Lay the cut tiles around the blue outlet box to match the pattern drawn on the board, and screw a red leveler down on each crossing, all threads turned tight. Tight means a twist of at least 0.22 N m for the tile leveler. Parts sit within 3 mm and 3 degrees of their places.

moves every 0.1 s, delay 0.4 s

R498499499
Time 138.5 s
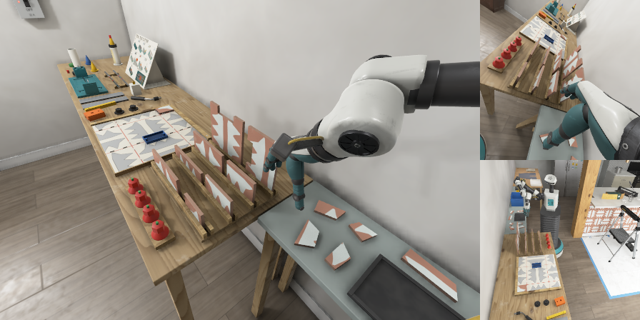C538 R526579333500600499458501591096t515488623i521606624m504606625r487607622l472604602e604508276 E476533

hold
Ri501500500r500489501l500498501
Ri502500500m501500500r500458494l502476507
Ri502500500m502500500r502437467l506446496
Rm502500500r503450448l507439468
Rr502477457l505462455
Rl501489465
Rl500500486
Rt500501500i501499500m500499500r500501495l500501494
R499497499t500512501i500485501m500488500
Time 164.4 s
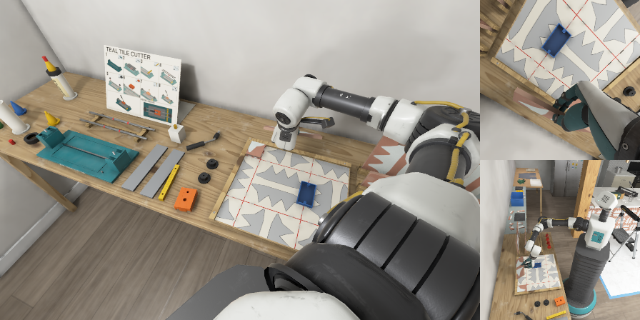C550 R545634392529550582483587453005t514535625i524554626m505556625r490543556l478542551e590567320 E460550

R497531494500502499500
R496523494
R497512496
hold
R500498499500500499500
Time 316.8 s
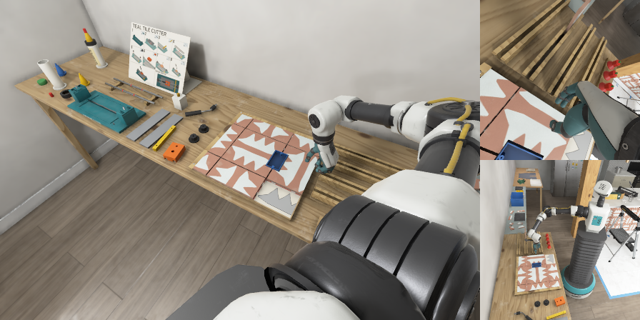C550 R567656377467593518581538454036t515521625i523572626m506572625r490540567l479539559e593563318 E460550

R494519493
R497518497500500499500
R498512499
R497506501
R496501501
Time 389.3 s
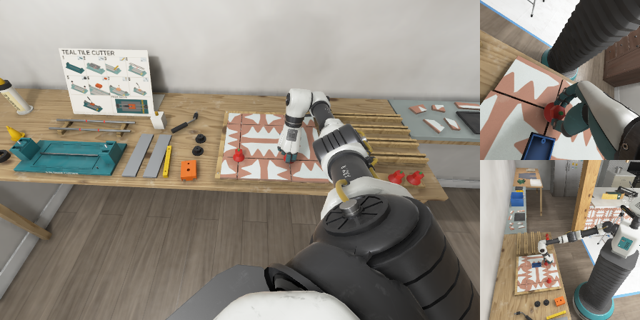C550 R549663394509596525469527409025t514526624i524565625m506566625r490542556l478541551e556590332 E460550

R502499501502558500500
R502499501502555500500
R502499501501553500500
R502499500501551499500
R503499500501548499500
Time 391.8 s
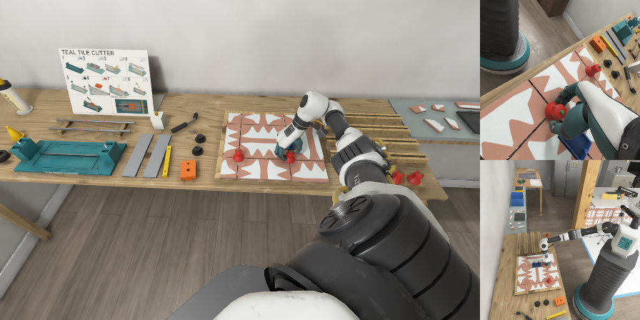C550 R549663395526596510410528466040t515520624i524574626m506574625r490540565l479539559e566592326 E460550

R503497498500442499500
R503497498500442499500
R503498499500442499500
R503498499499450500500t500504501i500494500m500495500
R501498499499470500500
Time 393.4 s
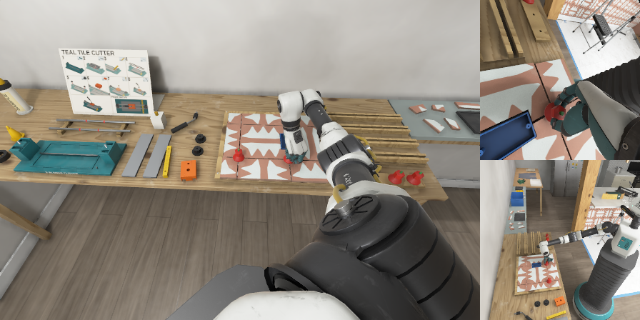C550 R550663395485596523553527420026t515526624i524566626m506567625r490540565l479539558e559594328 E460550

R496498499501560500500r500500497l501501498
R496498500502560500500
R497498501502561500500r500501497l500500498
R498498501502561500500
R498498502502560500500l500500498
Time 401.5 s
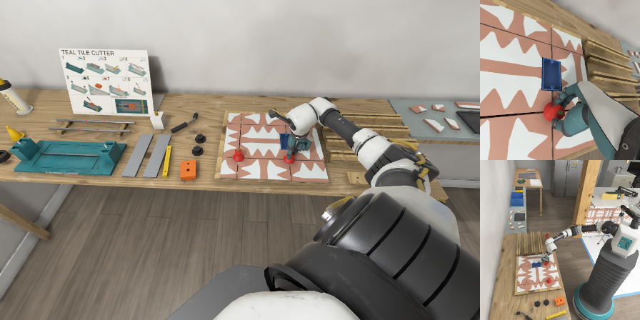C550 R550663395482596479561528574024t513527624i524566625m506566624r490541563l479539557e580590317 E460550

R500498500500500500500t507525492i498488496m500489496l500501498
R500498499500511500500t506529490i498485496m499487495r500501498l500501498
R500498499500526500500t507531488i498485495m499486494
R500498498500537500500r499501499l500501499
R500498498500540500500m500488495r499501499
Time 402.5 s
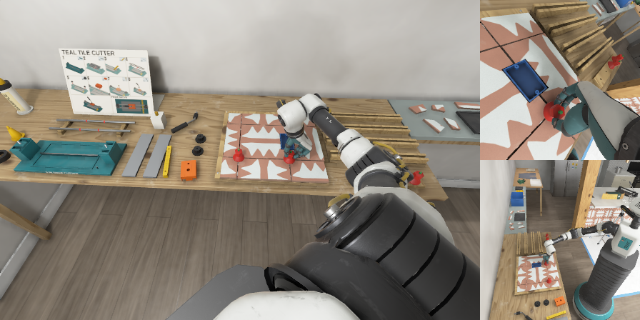C550 R550663395473596494594528519023t513528624i525566625m505564624r490542557l478542551e572595321 E460550

R500498499501536500500
R500498499500531500500
Rt509530489i497484495m500489496r500501499
R501497500500503500500
hold
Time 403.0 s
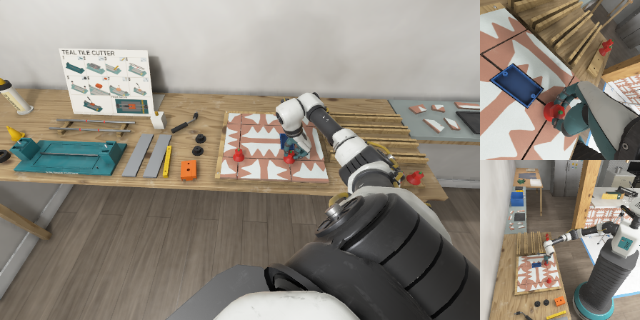C550 R550663395472596500596528500023t513528624i525566625m505564624r490542556l478542551e570596322 E460550

hold
R501498500501519500500
R500498499501536500500
R501498499500530500500
R501498500500514500500t510530488i497483494
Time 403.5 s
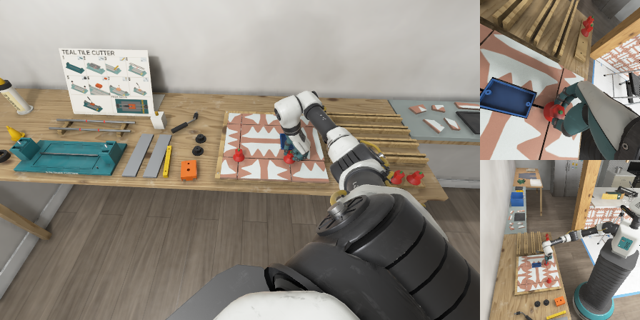C550 R550663395474596507592527473023t513528624i524566625m505564624r490543556l478542551e566596324 E460550

hold
hold
R502498500501515500500
R501498499501531500500
R500498499501540500500
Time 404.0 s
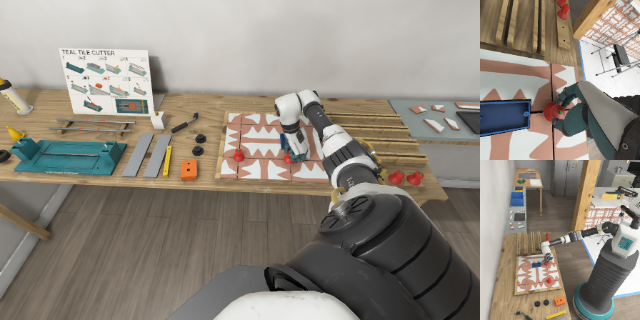C550 R550663395478596515578527444023t513528624i524566625m505564624r490543556l478542551e562596326 E460550

R501498499501538500500
R501498499501525500500
hold
hold
hold
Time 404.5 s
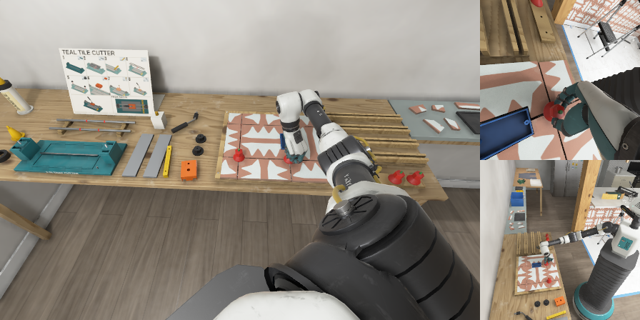C550 R549663395484596522555527421023t514528624i524566625m505564624r490543556l478542551e559594329 E460550

R502498499501520500500
R501498499501536500500
R501498499500531500500
hold
R503498498501503500500
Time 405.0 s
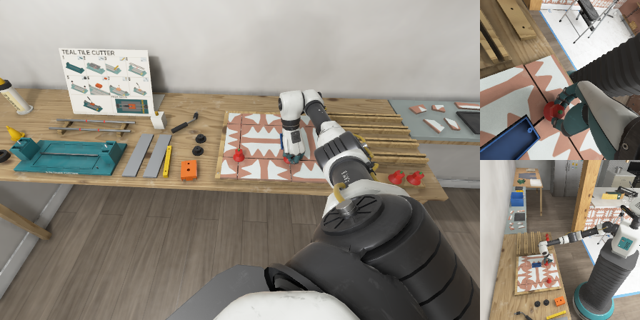C550 R549663395490596525536527411023t514528624i524567625m505564624r490543556l478542551e557593330 E460550

hold
hold
hold
R502498498501516500500i496481493
R502498498501531500500
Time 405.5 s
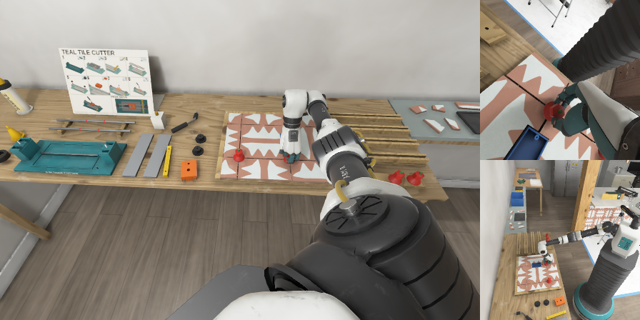C550 R549663395499596527504527404023t515528624i524567625m505564624r490543556l478542551e555591332 E460550

R501498499501540500500
R501498498501539500500i498482494m501490496
R502497498501526500500
hold
hold
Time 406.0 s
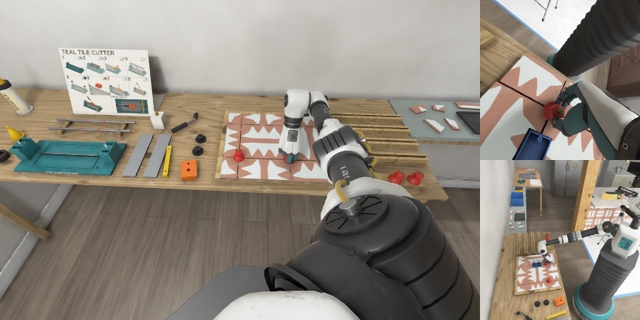C550 R549663395504596527485527405023t515528624i523567625m505564624r490543556l478542551e556590332 E460550

hold
R502498497500516499500
R502498498500531499500
R502498498501540499500t506530489
R502498498501538499500
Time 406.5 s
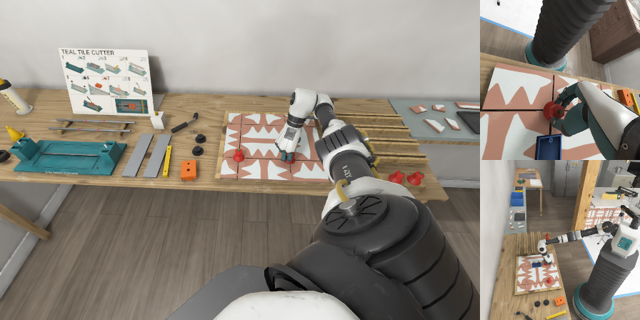C550 R549663395513596523452527417023t516528624i523567625m506564624r490543556l478542551e557590332 E460550

R502498497501526500500
hold
hold
R501498496500501499500
hold
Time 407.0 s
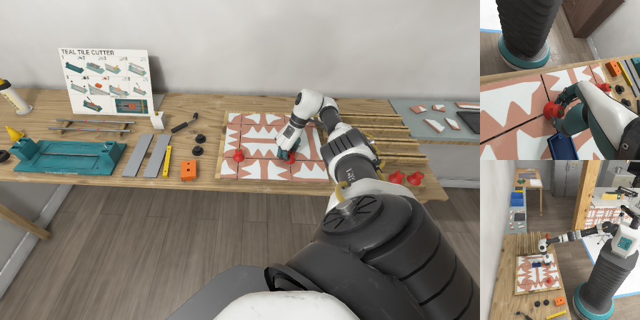C550 R549663395523596515420527446023t515528624i523567625m506564624r490543556l478542551e561591329 E460550

hold
hold
R501498497501515499500
R501498498501531499500
R501498498500540500500
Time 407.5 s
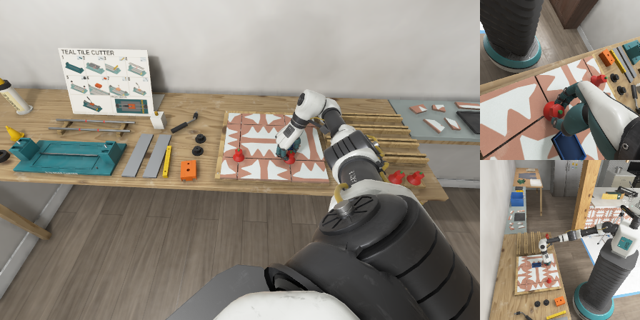C550 R549663395524596512415527455023t514528624i523567625m506565624r490543556l478542551e562591328 E460550

R501498498500538500500
R501498497500526500500
hold
hold
hold
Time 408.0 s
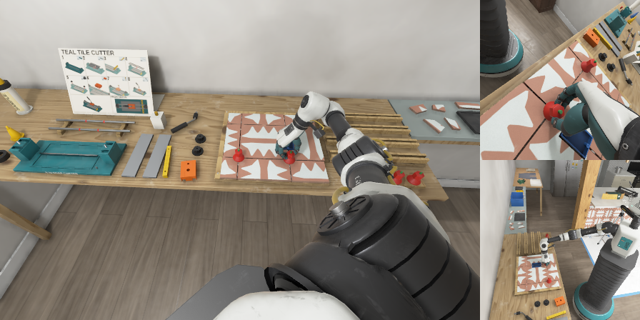C550 R549663395527596502404527491023t514528624i523567625m506565624r490543556l478542551e566593325 E460550

R500498497501520499500
R501498498501536499500
R501497498500530500500
Rt512529488
R500498498
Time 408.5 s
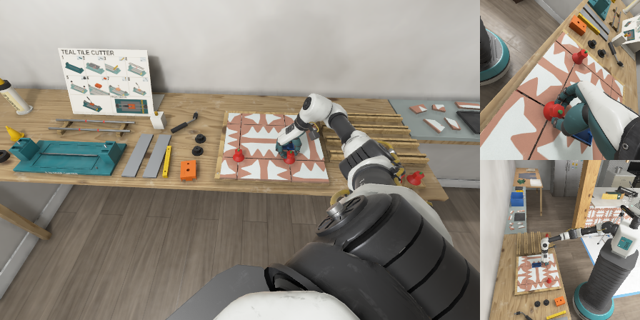C550 R549663395527596497404527508023t514528624i523567625m506565624r490543556l478542551e570593323 E460550

Rt515529488
hold
hold
R499498498500503499500
R499498498500505499500t516529488i497482494
R500498498501507499500
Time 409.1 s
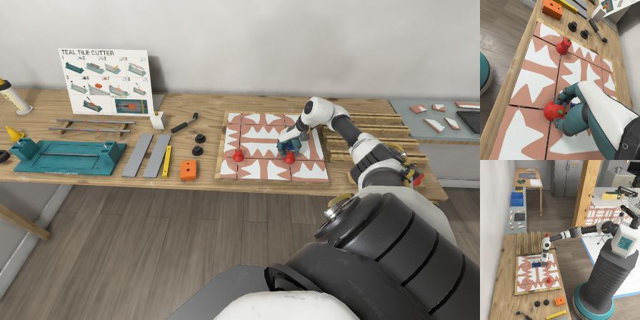C550 R549663395525596489412527538021t509530623i524566625m506566624r490543556l478542551e575593320 E460550

R500498498501507499500
R500498498500507499500t518529488
R499498497500507499500
R499498497500507499500
R499498496500507500500
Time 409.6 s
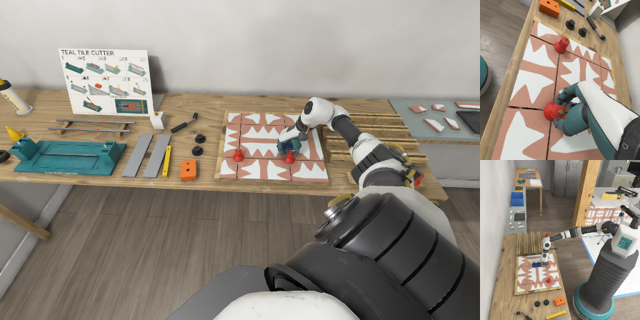C550 R549663395524596488414527542021t510530623i524566625m506565624r490543556l478542551e576592319 E460550

R499498496500507500500
R499498497500506499500
R498498497500506499500
R498498497500507499500
R499498497500507500500
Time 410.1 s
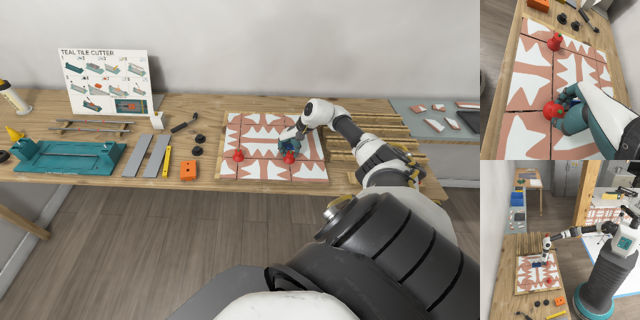C550 R549663395523596485419527552022t514529624i524567625m506564624r490543556l478542551e577592318 E460550

R499498497500507500500
hold
R498498497500503499500
hold
hold
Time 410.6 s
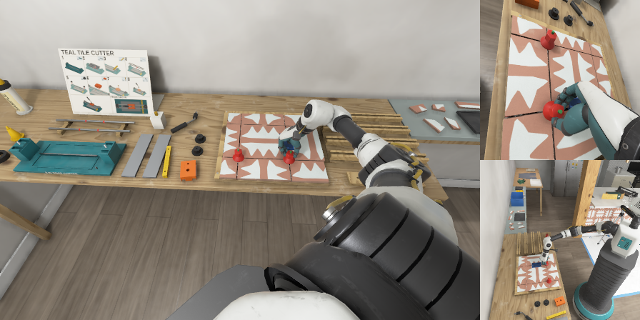C550 R549663395521596483425527560022t514529624i524566625m506564624r490543556l478542551e578591318 E460550

R499498497500518500500t514530487i497481493m500491497
R500497498500534500500
R499497498500532500500
hold
R498498498500506499500t519530487i496481493
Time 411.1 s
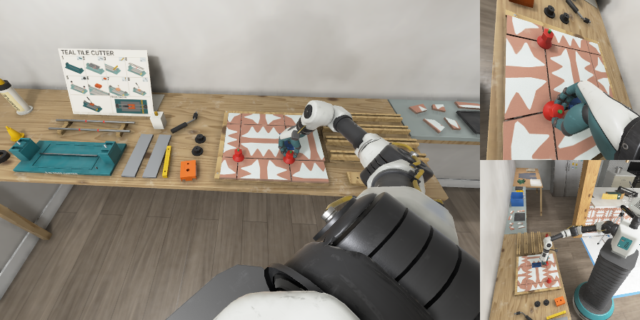C550 R549663395521596482427527563021t514529624i524566625m506564624r490543556l478542551e579591317 E460550

hold
hold
Rt512520493i497488496m499493498
R498498498499501500500t503505499i499497499m500498499
R498498498499500500500t500498500i500502500m500502500
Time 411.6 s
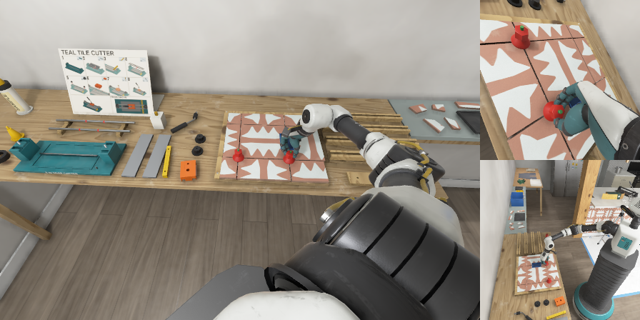C550 R549663395513596477452527584020t510530623i525565625m507564624r490543556l478542551e582589316 E460550

Rt501496500i500504500m500504500
R499498498500500499500t503492500i500507500m500507500r500499501l500500501
R499498498500497499500t505490500i500509500m500510500r500498504l501498503
R499498498500483499500t505493501i499504501m500506501l500499503
R499498498500468500500t504498501i499501500m500502501r500499506l501498505
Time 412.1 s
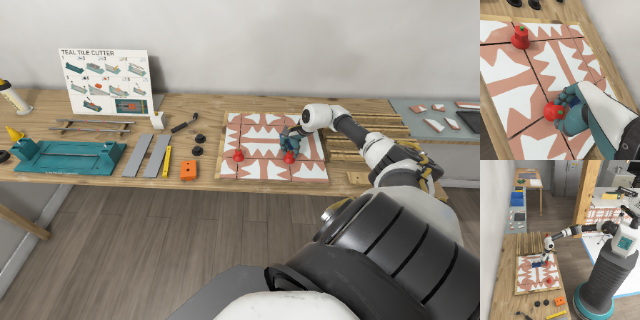C550 R549663395513596476452527583024t508528623i525567625m507566624r490543556l478542551e582589316 E460550

R498499498500457500500r500499505
R498499497500453500500r500499504l500500503
R498498497500450499500r500500502l500500502
R498498496500448499500r500500502
R499498496499445499500r500500502
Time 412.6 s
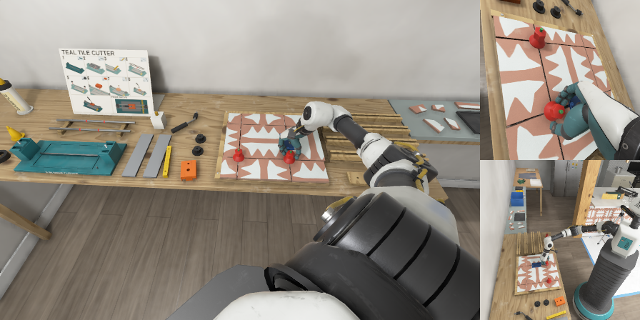C550 R549663395520596481430528566041t514519624i524574625m507575625r490541561l478540556e581590317 E460550

R500498496499444500500l501500501
R500498496499442500500
R500498496500443500500
R501498496500443499500
R502498496500443499500
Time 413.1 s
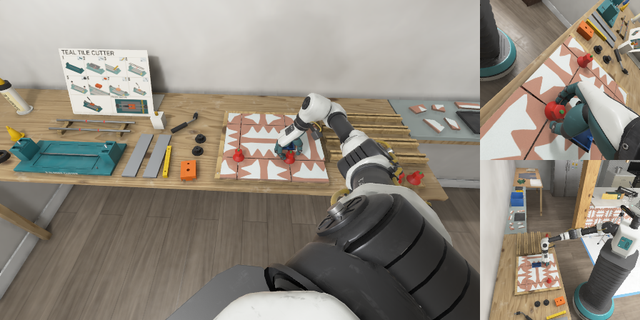C550 R549663395528596504405528487040t515519624i524574625m507574625r490540566l478539559e569593324 E460550

R503497497500447499500t500505500i500496500m500495500
R502497498500466500500
R501498498500485500500t500505500i500496500m500495500
R500498498t500505500i500496500m500500499
Rt500504500i500496500
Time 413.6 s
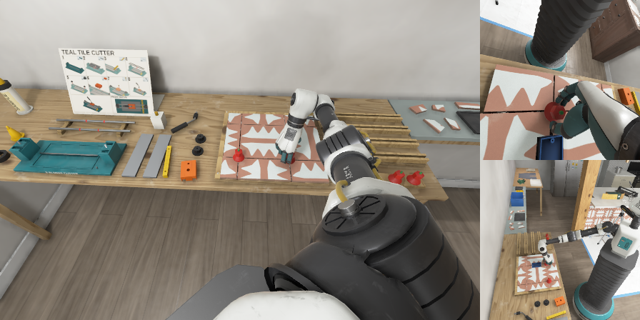C550 R549663395512596525458528413040t515519624i524574625m507574625r490540566l479539559e557590331 E460550

Rt500501500i500496500
R500498498500503500500t500502499i500501500m500499500
R499498498500515500500t502514496i499495498m500493498r500500498l500500499
R499498499500525500500t503525492i499489497m499488497r500500497l500500497
R499498498500522500500t504526491i499488497m499488496
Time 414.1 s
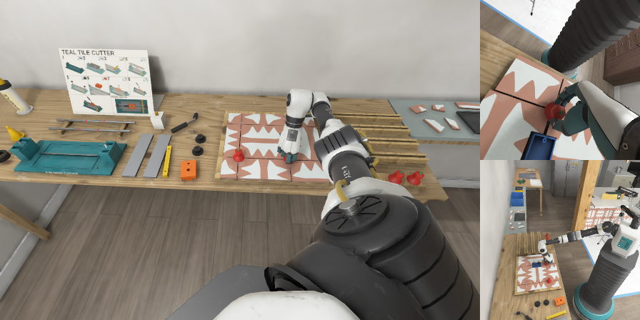C550 R549663395506596527478528406029t515526625i524568625m507571625r490540566l479539559e556590332 E460550

R499497498500513500500t506528490i498487496m499488496r500500497l501500497
R499497497501507500500t508529489i497487496m500488496r500500497
R499497497501506500500l501501498
R499498497501506500500t510529489r500500497l500500498
R499498498500507500500l500500498
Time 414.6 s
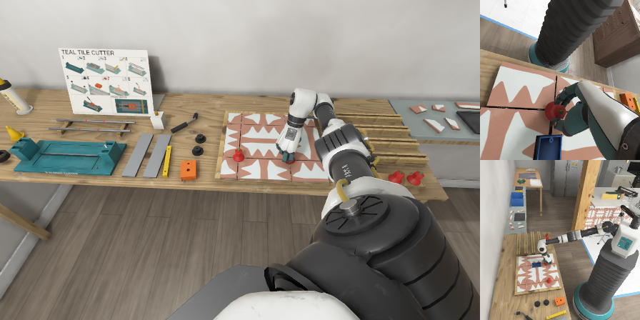C550 R550663395513596524455527415024t511529624i525566625m506568624r490540563l479539557e556589332 E460550

R499498498500507500500
R498498498501507500500t513529489r500501498l500501498
R498498498501507500500
R498498498501507500500
R498498498501507500500t515529489r500501499l500501499
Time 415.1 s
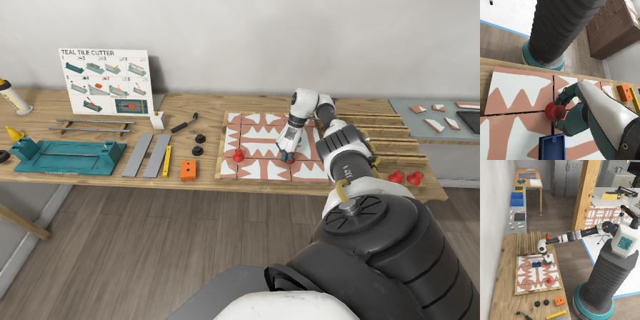C550 R550663395515596522446527420023t509529623i524565625m507568624r490540559l479540553e557589332 E460550

R498498498501507500500
R498498498501507500500t517530488
R499498498501506500500t518530488i497488496r499501499
R499498498501504500500
hold
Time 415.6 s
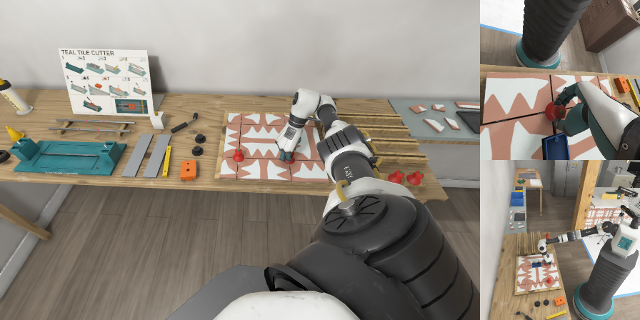C550 R549663395518596520438527426023t508529623i524565625m507568624r490541557l478541551e557590331 E460550

Rt520530488r500501499
hold
Rt518530489
Rt511514496i498494498m499494498
Rt500499500i500501500m500501500r500499500
R499498498501500500500t500498500i500502500m500503500
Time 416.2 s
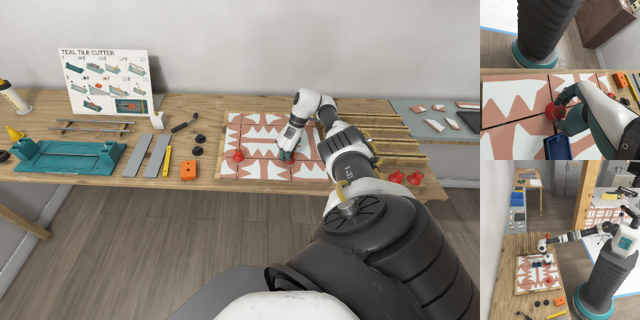C550 R549663395519596519434527429023t508529623i524565625m507568624r490542556l478542551e558590331 E460550

Rt501496500i500505500m500505500
R499498498501499500500t504489500i500510500m500510500r500499502l500499502
R500497498501499500500t507488501i499511501m500506501r500499506l500499503
R500493498501495500500t506493501i499506501m500502501r500499505l501497504
R501488498500491500500t504499501m500499501l501499505
R500481498500486500500i500499500r500500502
R500474498500481500500r500500502l500500503
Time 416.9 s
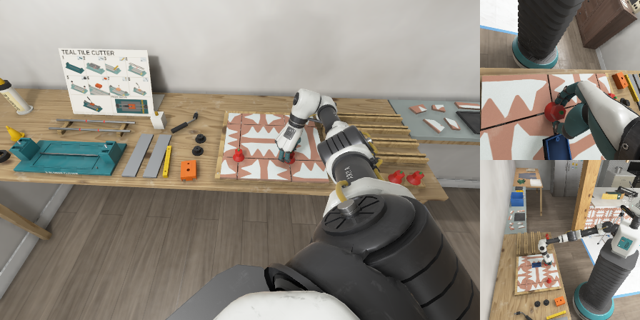C550 R549663395519596520435527429039t509520624i524573625m507576624r490541557l478541552e558590331 E460550

R500471497500479500500r500500502
R501470497500479500500r500500502l500500502
R501471498500484500500r500500502
R500474498500492500500r500500502
R499481498
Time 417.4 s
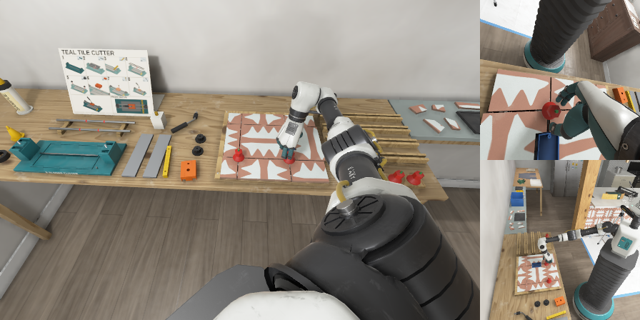C550 R549655395514596524452528417044t514517625i524576626m507576625r490540563l479539558e560589331 E460550

hold
hold
R499500498500499500500t501501500i500499500
R500507498500495500500
R500515498500491500500
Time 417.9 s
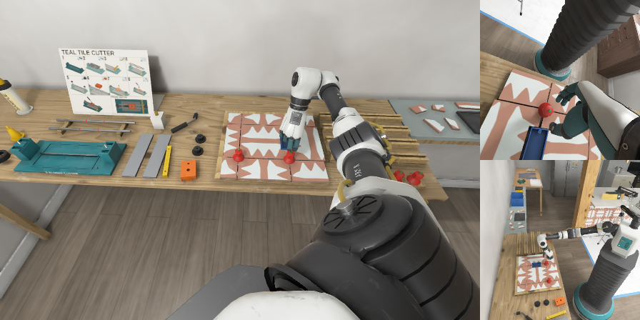C550 R549644395509596526468528409044t514517625i524576626m507576625r490540566l478539559e564587331 E460550

R500523498500487500500
R500526499500486499500t500502500i500499500m499499500
R500525498500489499500
R499521498
R500518498500498500500m500499500
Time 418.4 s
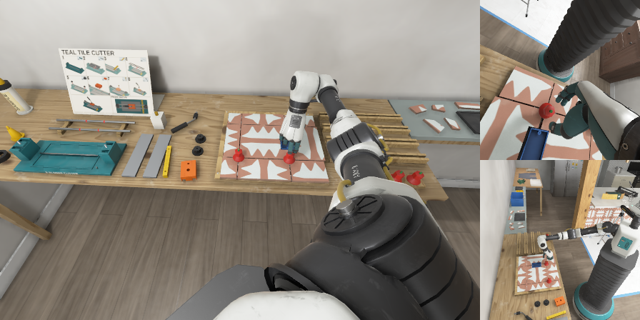C550 R549649394507596527476528407043t515517625i524575626m507576625r490540566l478539559e563587331 E460550

R500515498t500506500i500495500m500495500
R500508498
R499503498t500506500i500495500m500495500
Rt500505500i500494500m500495500
Rt500505500i500495500m500495500
